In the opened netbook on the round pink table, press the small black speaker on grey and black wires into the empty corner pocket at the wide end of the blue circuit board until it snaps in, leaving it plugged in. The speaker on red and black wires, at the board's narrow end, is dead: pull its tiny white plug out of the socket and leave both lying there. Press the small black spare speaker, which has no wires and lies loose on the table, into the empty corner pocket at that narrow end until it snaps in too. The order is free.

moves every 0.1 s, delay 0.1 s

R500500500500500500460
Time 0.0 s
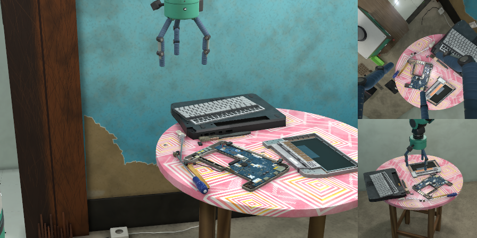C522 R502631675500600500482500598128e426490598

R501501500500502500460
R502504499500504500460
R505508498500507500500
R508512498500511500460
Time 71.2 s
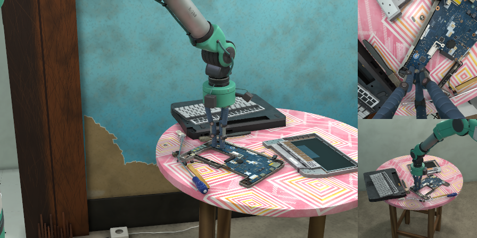C522 R533699678504600501552498414016e458539615

hold
R500502500
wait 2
R500500499500500500492
hold
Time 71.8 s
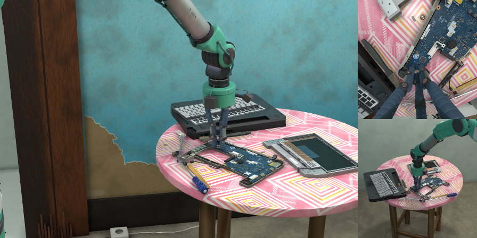C522 R533699678504600501552498414016e458540615

hold
hold
hold
hold
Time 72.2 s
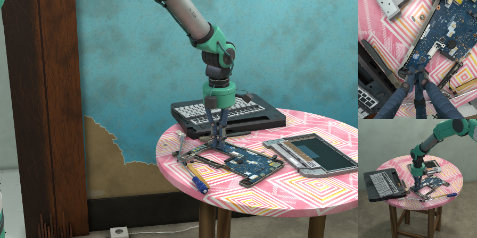C522 R533699678504600501552498415011e458540615

hold
R499500500500500500506
hold
hold
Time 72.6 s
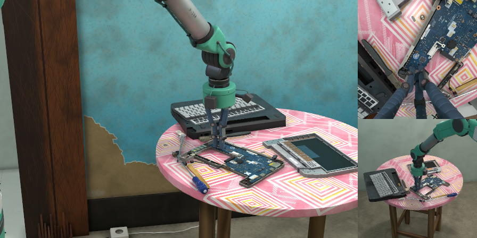C522 R533699678504600501552498415011e458540615

R500500500
hold
hold
hold
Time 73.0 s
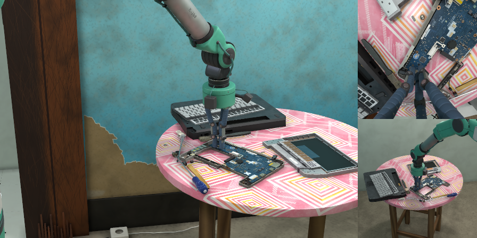C522 R533699678504600501552498415011e458540615

hold
hold
hold
hold
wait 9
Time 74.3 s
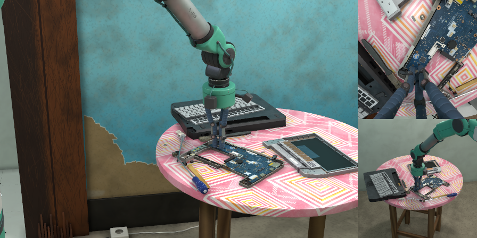C522 R533699678504600501552498415011e458540615

hold
hold
hold
hold
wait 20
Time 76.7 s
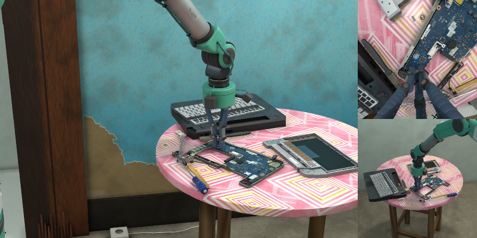C522 R533699678504600501552498415011e458540615

hold
R500500500500500500510
R500499500500500500503
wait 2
R499500501500502500500
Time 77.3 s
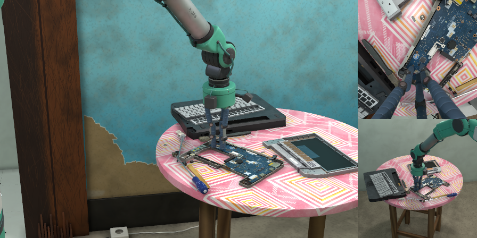C522 R533699678504600501552498415020e458540615

R499500501500503500500
R499500501500503500495
hold
hold
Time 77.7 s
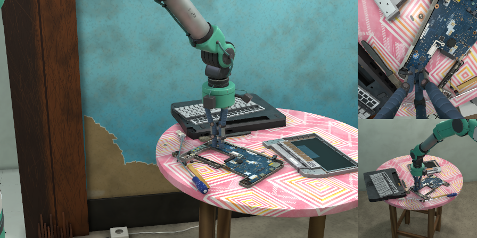C522 R533699679504600501549498413011e458540616

hold
hold
hold
hold
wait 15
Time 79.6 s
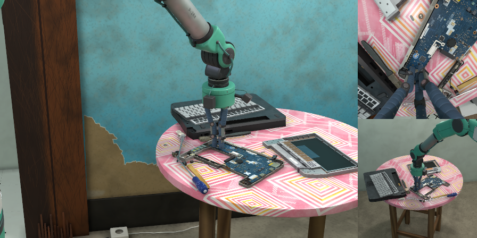C522 R533699679504600501549498413011e458540616

hold
hold
hold
hold
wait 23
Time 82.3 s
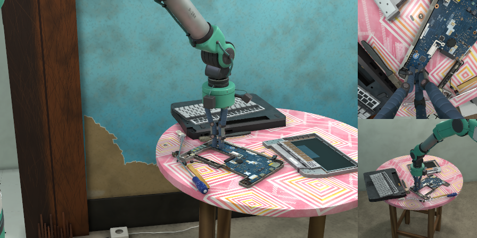C522 R533699679504600501549498413011e458540616

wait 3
R499500500500503500500
R499500500500506500500
R499500500500509500500
R499500500501510500500
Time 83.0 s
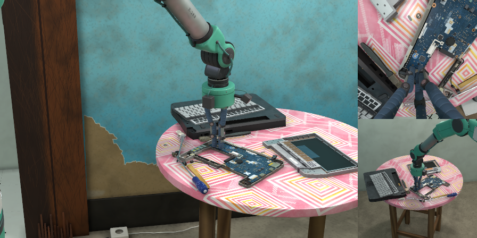C522 R533699679504600500544498410011e458540616

R500500501501510500500
R500500500500509500500
R500500500500507500500
R499500500500506500500
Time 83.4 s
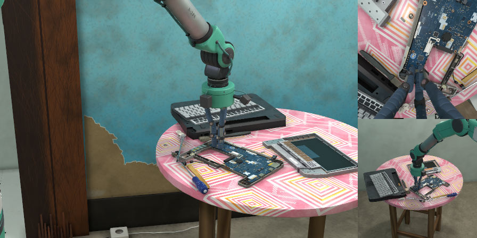C522 R533699679505600501533499406011e458540616

hold
hold
hold
R500500500501503500500
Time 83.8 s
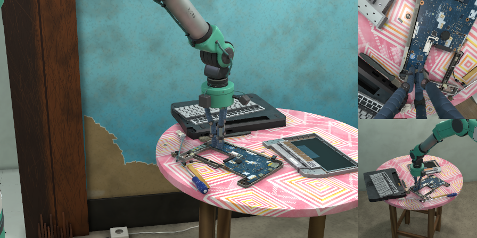C522 R532699679505600500528499404011e458540616

R500500500501506500500
R500500500500508500500
R499500500500509500500
R499501500500508500500
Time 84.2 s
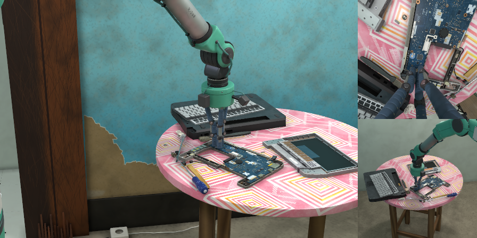C522 R532699679505600501520500402009e458540616

R499501500500506500500
hold
hold
R500500500500500500504
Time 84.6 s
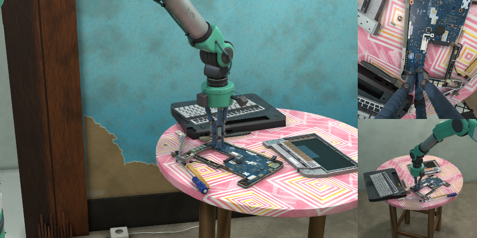C522 R532699679505600500513500401009e457540616

R500499500
R500496500
R500493501
R501489507500496501500
R501488513500492502510
R502489521499487502500
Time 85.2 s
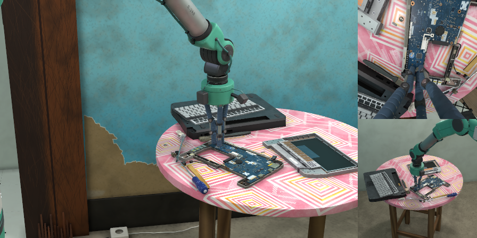C522 R532697680504600500515500401013e457539616

R502490525499484503500
R502493523499486502500
R502495516500490502500
hold
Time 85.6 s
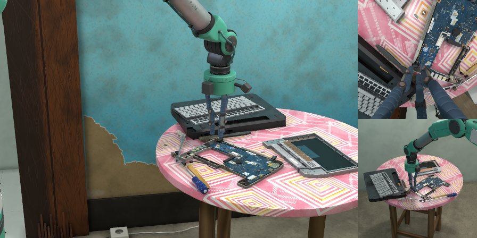C522 R533693689501600499534499406023e457542620

R501499502501498500500
hold
hold
hold
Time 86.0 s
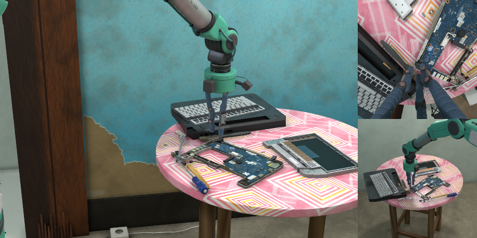C522 R533692691500600500539500408023e457543621

hold
hold
R503504500500498500500
R506509499500496500500
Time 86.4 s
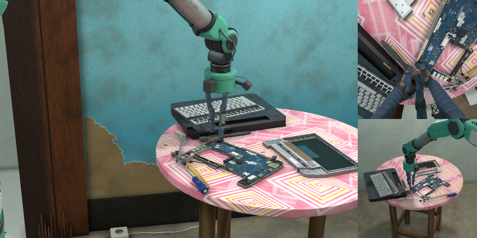C522 R533692691500600500539500408023e457543621

R507514499500495500500
R506514500500496500500
R503510500
R501506500
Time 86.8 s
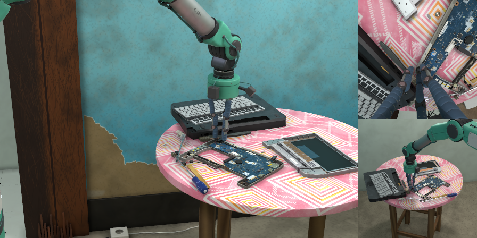C522 R536698691500600500545500411023e459548621

hold
R500501500
hold
R500500499500500500488
hold
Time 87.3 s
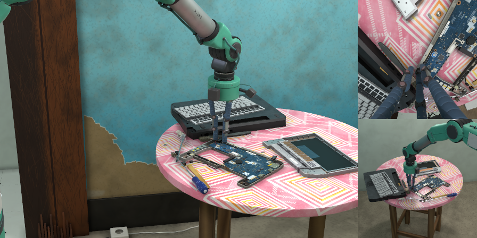C522 R536699691500600500545500410023e460549622

hold
hold
hold
R500499500500500500495
hold
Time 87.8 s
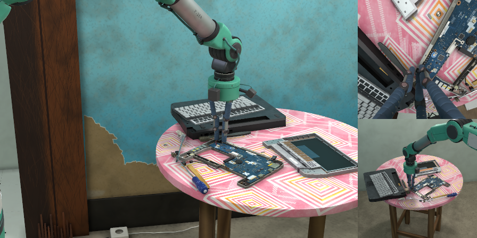C522 R536699691500600500545500411016e460549621

hold
R499500500
hold
R499500500
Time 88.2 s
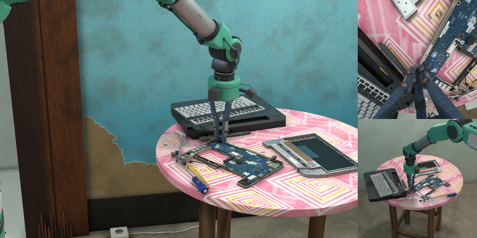C522 R536699691500600500545500411016e460549621

hold
hold
R500498501
R500496501
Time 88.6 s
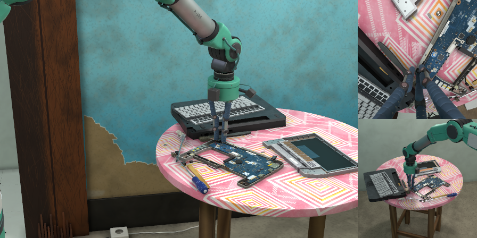C522 R535699691500600500545500411016e460549622

R503493500
R506492498500501500500
R510495493500503500500
R511499489500504500500
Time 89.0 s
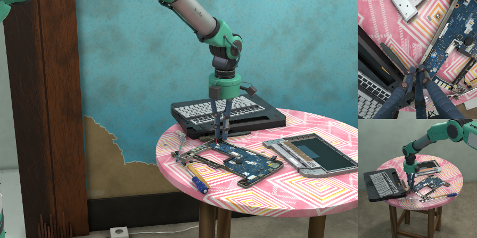C522 R537697691500600500544500410016e460548621

R508503489500504500500
R504505492
R501506496
R500505498
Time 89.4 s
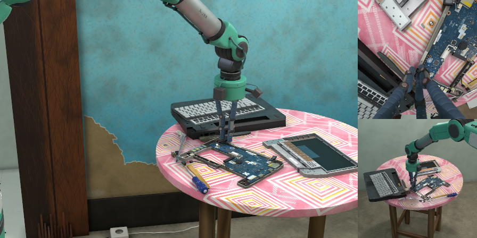C522 R540697687500600500540500408016e462549619

hold
hold
hold
hold
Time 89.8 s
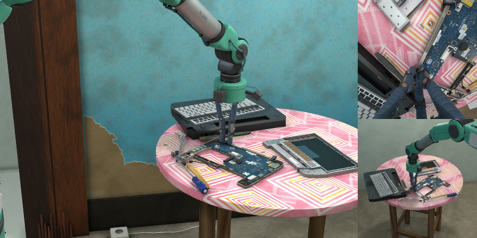C522 R540699687500600500540500408016e462550619

hold
hold
R501499500
hold
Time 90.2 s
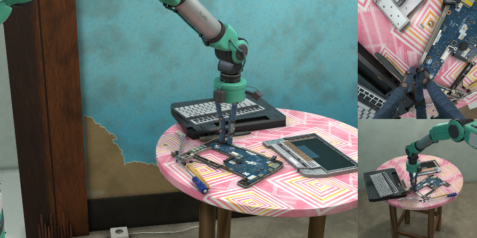C522 R540699687500600500540500408016e462550619

hold
hold
hold
R499498500
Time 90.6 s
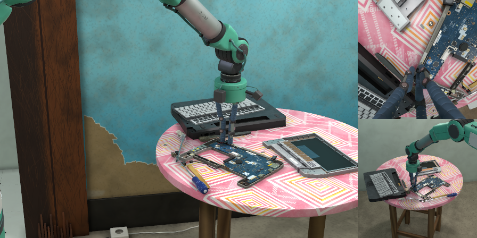C522 R540699687500600500540500408016e462550619

R499496499
R498494496
R497494494
R498496493
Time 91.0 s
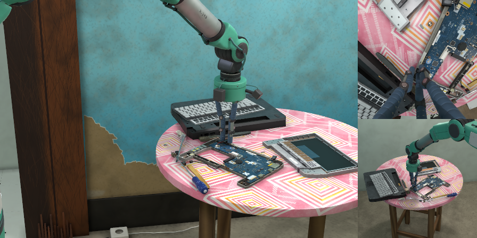C522 R540697686500600500540500408016e462548619

R500499494
R501503498
R500505501
R500505502
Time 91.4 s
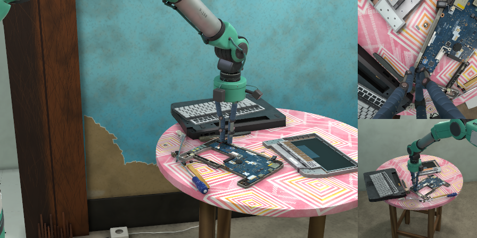C522 R540697684500600500540500408016e462547617

R500503501
hold
R499500500
hold
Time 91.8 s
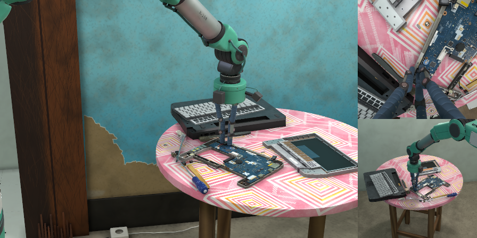C522 R540699685500600500540500408016e462548618

R500500500
R500499500500501500510
R500499500500501500507
R500499500500500500500
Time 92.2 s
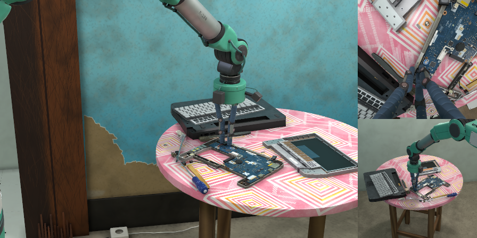C522 R540699685500600500539500408016e462548618

hold
R500500500
hold
hold
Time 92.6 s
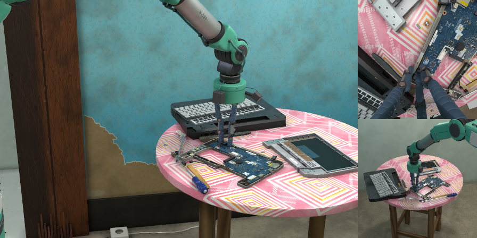C522 R540699685500600500539500408023e462548618

R500498500
R500495499
R502491498500503500497
R505489497500508500500
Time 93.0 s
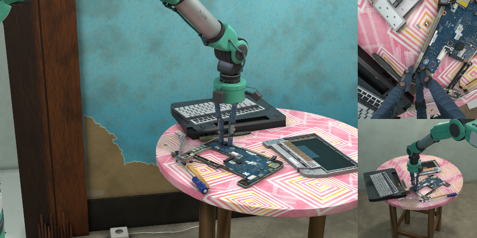C522 R540698685500600500539500408023e462548618

R510489494500515500500
R515491490500523500500
R520493486500529500503
R522495484500533500500
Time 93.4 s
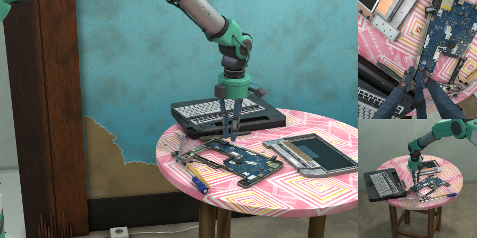C522 R544693682500600500519500402020e463546616

R523496484500536500500
R525495485500537500500
R524496484500536500500
R523497484500536500500
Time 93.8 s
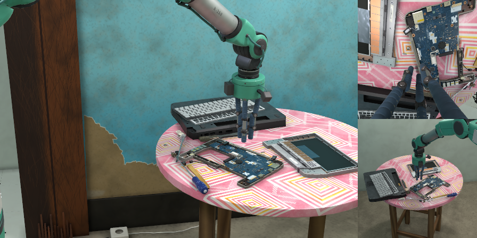C522 R554691676500600500468500405023e468548612

R524495484500536499500
R524496484499536499500
R524497484499536500500
R524496484500536500500
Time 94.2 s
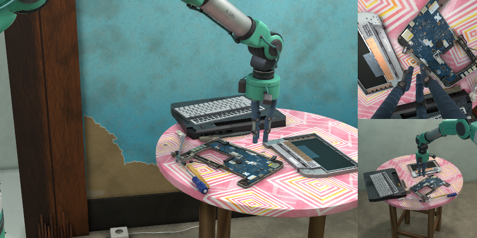C522 R564690670500600500424500435023e473552608

R522497486500533500500
R519496488500530499500
R515498490500523499500
R510497493500515499500
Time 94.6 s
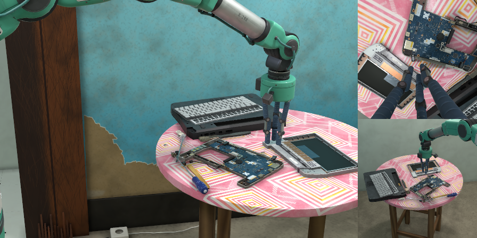C522 R574689664499600499402499479023e478557605

R505498497500508500500
hold
hold
hold
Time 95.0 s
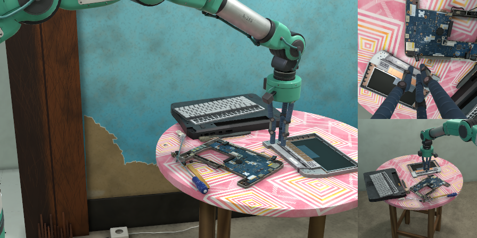C522 R577688663500600500400500494023e479558604

hold
hold
hold
R498504498500499500500
R496509495500498500500
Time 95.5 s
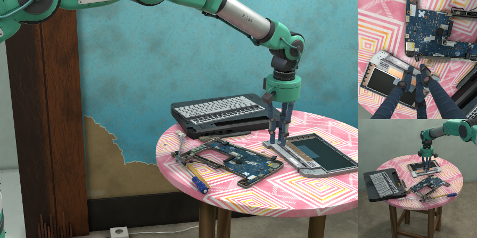C522 R577688663500600500400500493023e479558604

R494515493500498499500
R494518493501498499500
R494517495500498500500
R497514496
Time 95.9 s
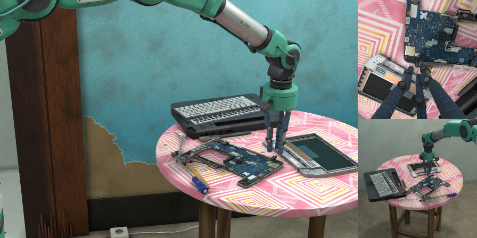C522 R575695660500600500401500490023e479558603

R499507499500499500500
R500504500
hold
hold
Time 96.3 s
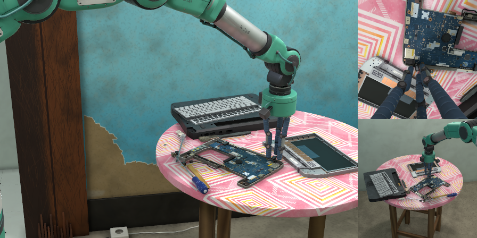C522 R574698659500600500401500489023e479560603

hold
R500499499500500500488
hold
hold
